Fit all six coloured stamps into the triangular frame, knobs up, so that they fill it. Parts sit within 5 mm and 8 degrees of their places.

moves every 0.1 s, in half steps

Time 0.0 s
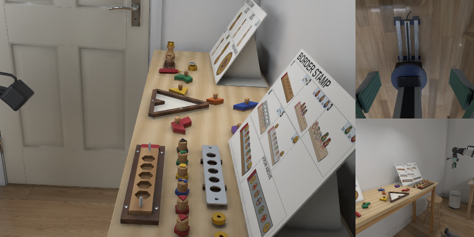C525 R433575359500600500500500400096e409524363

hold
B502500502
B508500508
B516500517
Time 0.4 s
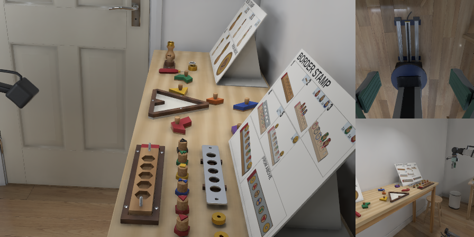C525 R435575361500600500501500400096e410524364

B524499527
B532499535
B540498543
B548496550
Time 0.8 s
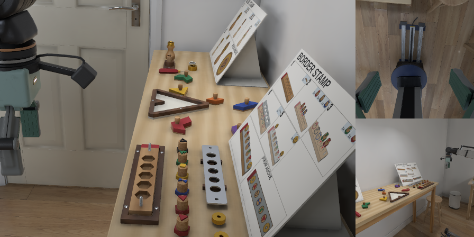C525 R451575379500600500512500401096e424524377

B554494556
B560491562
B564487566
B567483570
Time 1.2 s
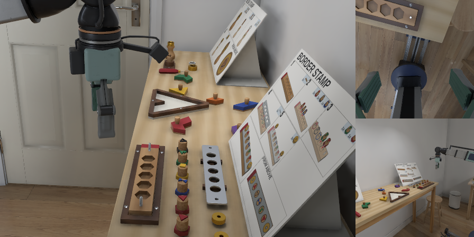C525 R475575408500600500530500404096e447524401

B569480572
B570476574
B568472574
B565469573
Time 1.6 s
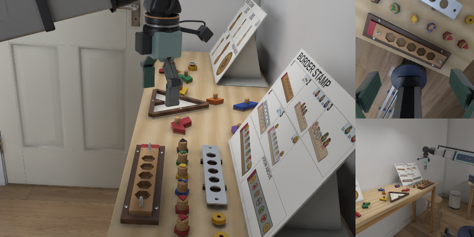C525 R496575442500600500549500413096e471524430

B561466570
B557465567
B552465563
B545466558
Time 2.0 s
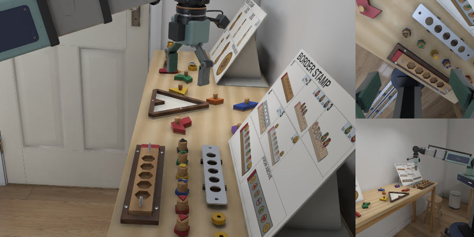C525 R509576470500600500565500424096e487524455

B538468552
B531472545
B525476538
B518480529
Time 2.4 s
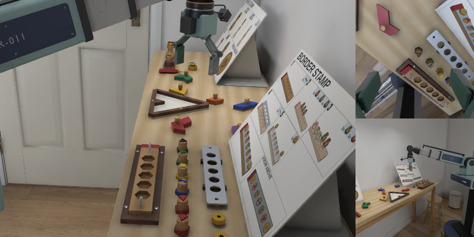C525 R513576485500600500573500432096e494524470

B512486520
B507492511
hold
hold
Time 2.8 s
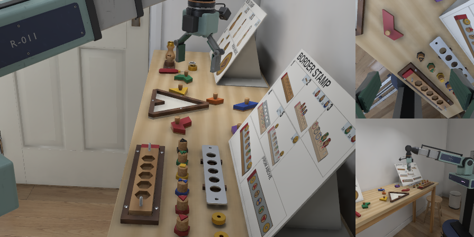C525 R514575489500600500576500435096e496524474

hold
hold
hold
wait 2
R495524509500500500460
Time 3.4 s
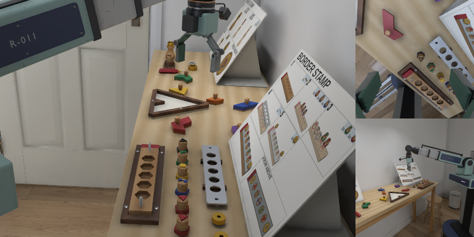C525 R514575489500600500576500435096e496524474

R489550522500500500460
R476586545500500500460
R465610565500500500460
R457626579500500500462
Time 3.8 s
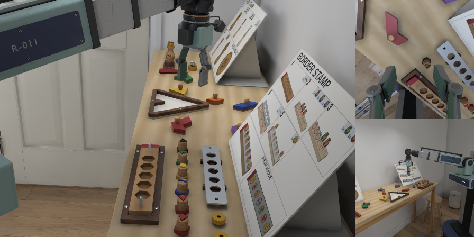C525 R511587495500600500576500435056e493533478

R456630581
R465618565
R478596544
R489562522
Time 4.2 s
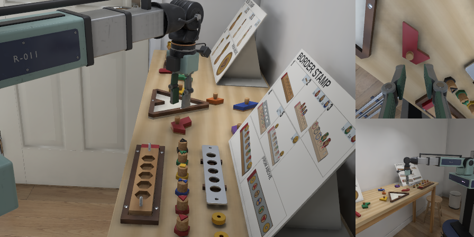C525 R506604505500600499576500435028e488550488

hold
hold
hold
hold
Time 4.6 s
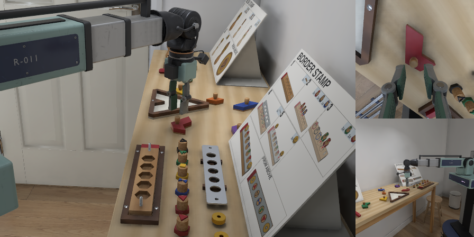C525 R505610507500600500576500435028e488553489

R499518502
R499536504
R498550506
R501548504
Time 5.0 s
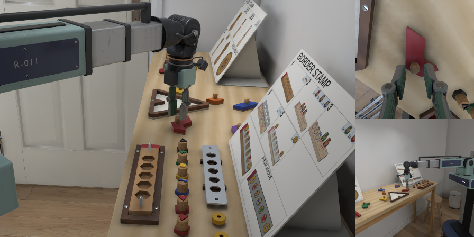C525 R505616508500600500576500435028e488557489

R501532503
R500518500
hold
hold
hold
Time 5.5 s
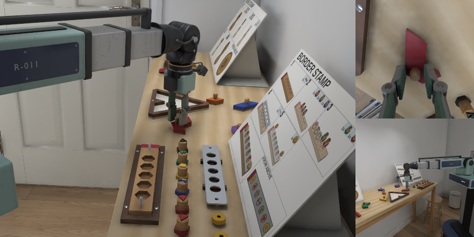C525 R505619508500600500576500435028e488560490

R500500500500500500472
hold
hold
hold
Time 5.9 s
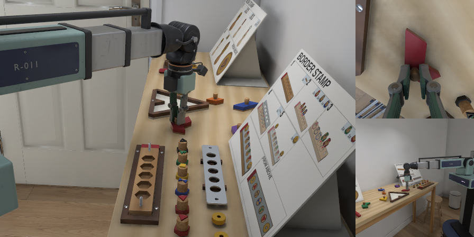C525 R505619508500600500576500435013e488560490

hold
hold
R500478500
R499452502500498500500
R497422518500492500500
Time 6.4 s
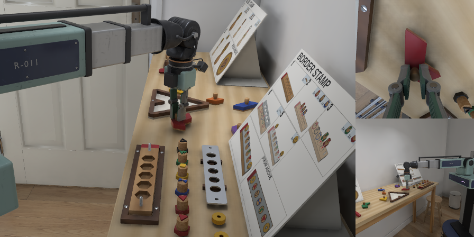C525 R505614508500600500576500435013e488558490

R490408539500480500500
R480420571500466500500
R471444600500450500500
R467470620500442500500
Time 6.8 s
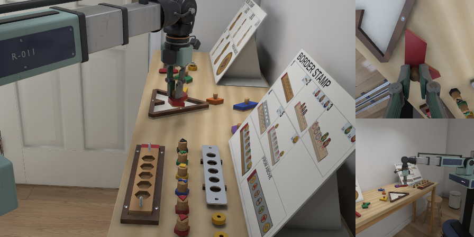C525 R501602520500600500587500451013e486547498

R464486629500436500500
R464496631500436500500
R464506631500436500500
R465522627502438501500
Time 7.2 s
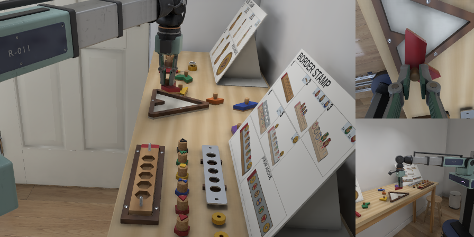C525 R496602541501600499599499485013e482546518

R468538618502442501500
R475552589502456501500
R485558554500472500500
R493544523
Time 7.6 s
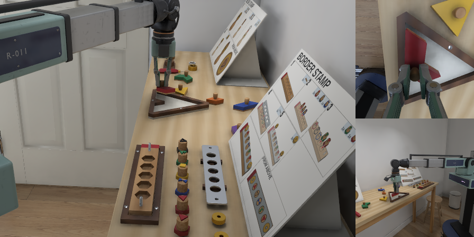C525 R492609554500600500600500508013e479552532

R498524508
hold
hold
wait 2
R500504500
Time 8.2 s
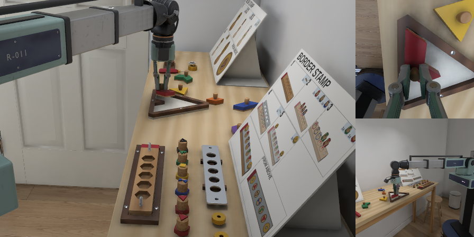C525 R491612555500600500600500510013e479555533

R501508498
R501512498
R501512498
R500514500
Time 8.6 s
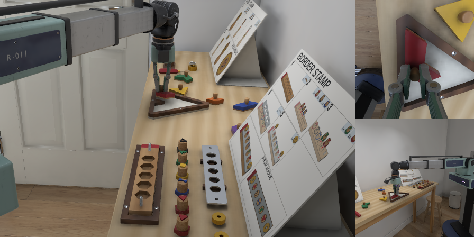C525 R492613555500600500600500510013e479556533

R500514500
R500516500
R500514500
R500514500
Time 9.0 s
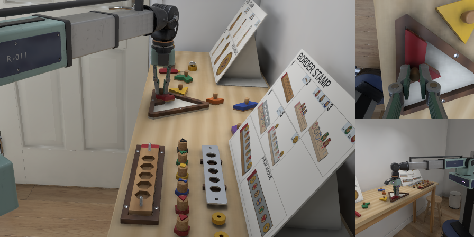C525 R492616555500600500600500510013e479558533

R500514500
hold
hold
hold
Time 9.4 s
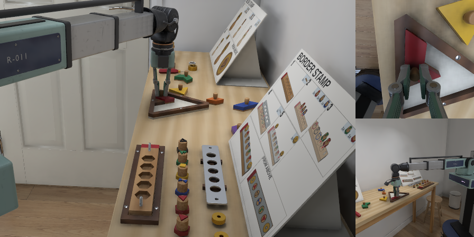C525 R492617555500600500600500510013e479559533

R500502500500500500515
hold
hold
hold
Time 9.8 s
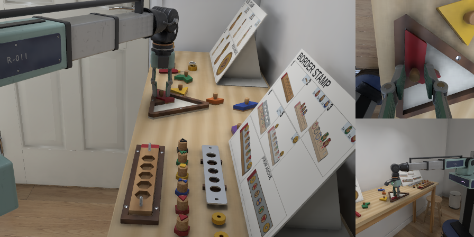C525 R492618555500600500600500510028e479560533

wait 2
R499478502
R503458509
R514446542
R530452578
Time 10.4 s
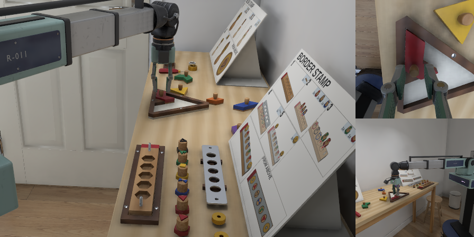C525 R492613556501600500600500510028e480555535

R541464611
R549476626
R549484632
R549490632
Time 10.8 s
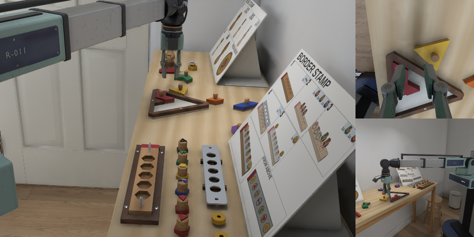C525 R499608575500600500600500510028e487551553

R549494632
R549496632
R549500632
R547506627
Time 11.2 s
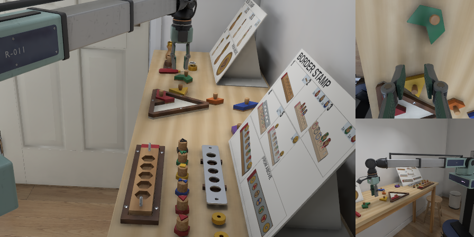C525 R506607594500600499600500510028e495550575

R539516604
R529524576
R518520543
R508512521
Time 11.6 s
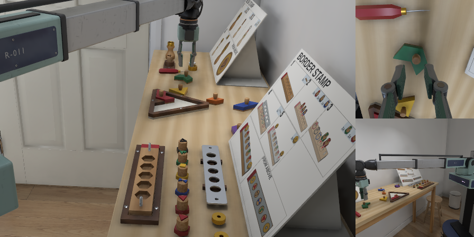C525 R512609610500600499600500510028e501553589

hold
hold
hold
R500518500
R500536500
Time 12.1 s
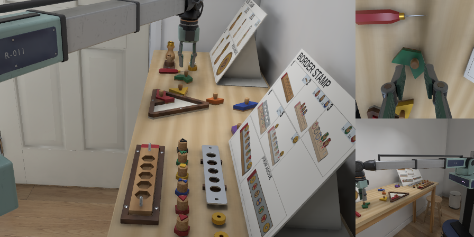C525 R513611612500600500600500510028e501554590

R500548500
R500548500
R500532500
hold
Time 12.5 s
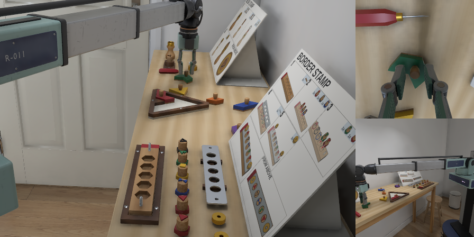C525 R513618612500600500600500510028e501560590

hold
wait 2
R500500500500500500472
hold
hold
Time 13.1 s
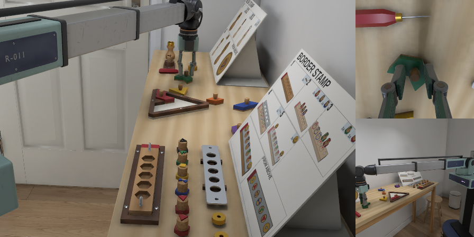C525 R513619612500600500600500510028e501561590

hold
hold
hold
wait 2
R500476500
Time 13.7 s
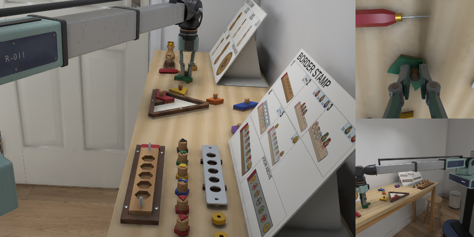C525 R513619612500600500600500510013e501561590

R499450496
R498418479500504500500
R495404455500508500500
R492416416500514500500
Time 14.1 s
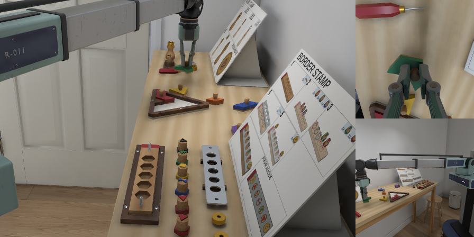C525 R512608610501600500600500508013e501552587

R487440385500518500500
R486466362499522502500
R485482353499524502500
R485490351500526500500
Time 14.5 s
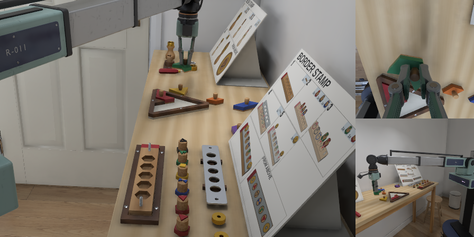C525 R510600587500600500600500495013e498545568

R486496349500526500500
R486504349500526500500
R485514351500526500500
R486528355498524499500
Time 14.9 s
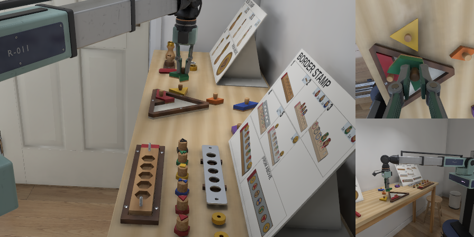C525 R508601562500600501598500481013e495545544

R487542366498522499500
R491556399498516499500
R494560438500512500500
R496548472
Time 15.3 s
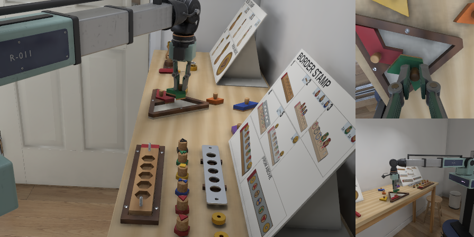C525 R507608547500600500596500472013e492552526

hold
hold
hold
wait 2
R500504500
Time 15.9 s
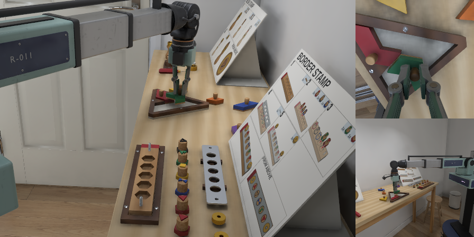C525 R506612546500600500596500471013e492555525

R501506498
R501510498
R501512498
R500514500
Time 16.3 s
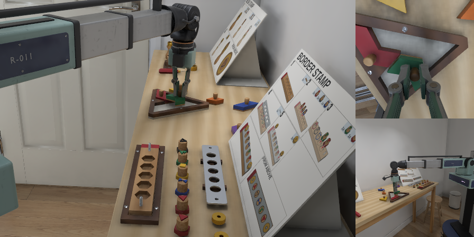C525 R506613545500600500596500471013e492556525

R500516500
R500516500
R500516500
R500514500
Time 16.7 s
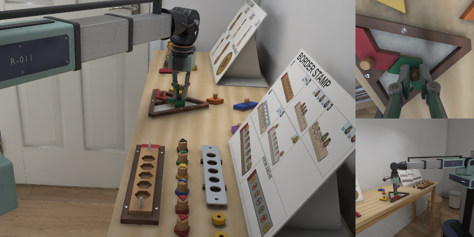C525 R506616545500600500596500471013e492558525

R500514500
hold
hold
hold
R500502500499500502515
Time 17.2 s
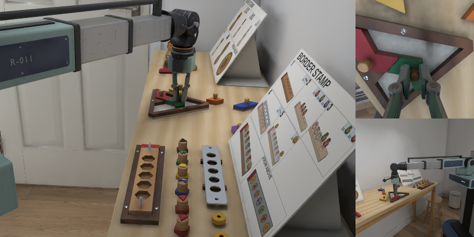C525 R507617545501600500596500471013e492559525

hold
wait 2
R500500500
hold
hold
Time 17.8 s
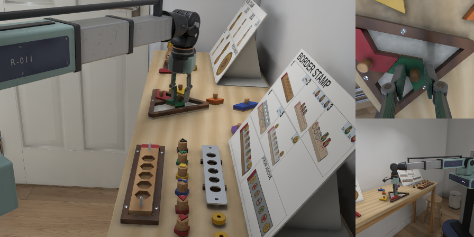C525 R507617545500600500596500471028e492560525

R502476501
R512456502500498500500
R549444505500492500500
R592450507500486500500
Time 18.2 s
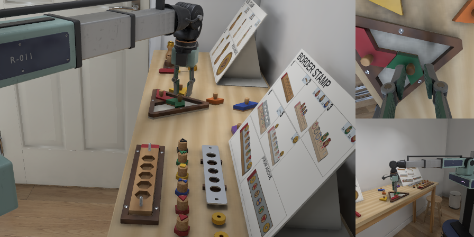C525 R510611546500600500596500473028e494555525

R628464512500480500500
R645476513500478500500
R650486515500478500500
R651490513501478498500
